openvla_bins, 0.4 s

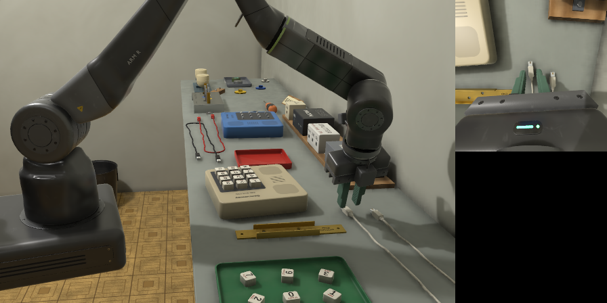R 249 98 951, 1 78 63, 97 -16 18, 22. Base. Camera 1242, 0 -94 -33

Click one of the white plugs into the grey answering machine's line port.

129 141 133 128 128 128 51 128 128 128
